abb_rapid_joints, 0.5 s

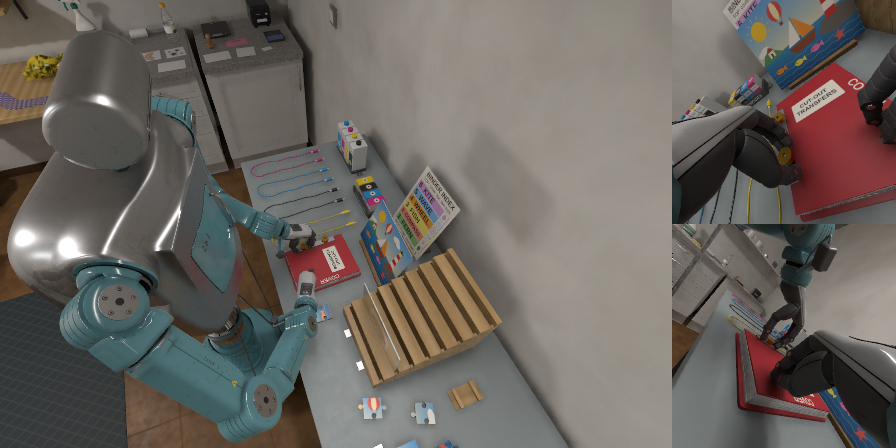R joints 45 29 -100 83 13 13 30, 325 35 36, 9 50 -86, 16 84 51, 0, tips 15 49 121, 24 51 126, 6 54 126. L joints -10 14 -37 116 -30 -84 69, 310 162 45, 0 0 -100, -86 -51 0, 32, tips 15 -24 124, 24 -70 125, 6 -71 125. Torso joints 475. Base. Camera 362 -462 1020, 6 59 -80, 100 -8 1
T_ROB_R: MoveAbsJ [44.6,28.5,-100.4,82.8,12.8,12.7,29.9], vmax, fine, tool0;
T_ROB_R: g_MoveTo 0.0;
T_ROB_R: Set_thumb [14.7,48.7,121.4];
T_ROB_R: Set_index [24.2,51.1,125.6];
T_ROB_R: Set_middle [6.0,53.6,126.3];
T_ROB_L: MoveAbsJ [-9.8,14.1,-36.7,115.6,-30.4,-84.3,69.1], vmax, fine, tool0;
T_ROB_L: g_MoveTo 31.6;
T_ROB_L: Set_thumb [15.2,-23.8,124.3];
T_ROB_L: Set_index [23.8,-69.8,125.3];
T_ROB_L: Set_middle [6.4,-71.1,125.5];
Set_torso [475.4];
Set_base [0.0,0.0,0.0];

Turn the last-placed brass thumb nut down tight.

T_ROB_R: MoveAbsJ [44.3,28.1,-100.5,82.0,12.9,12.2,30.0], vmax, fine, tool0;
T_ROB_R: Set_thumb [16.1,46.5,122.5];
T_ROB_R: Set_index [22.8,47.4,124.1];
T_ROB_R: Set_middle [5.7,46.8,123.4];
T_ROB_L: MoveAbsJ [-9.6,20.6,-37.1,117.8,-24.1,-79.2,64.7], vmax, fine, tool0;
T_ROB_L: g_MoveTo 23.1;
T_ROB_L: Set_thumb [15.3,-29.0,124.3];
T_ROB_L: Set_index [23.8,-63.4,125.3];
T_ROB_L: Set_middle [6.4,-69.7,125.5];
Set_torso [474.5];
Set_base [0.1,0.0,0.0];
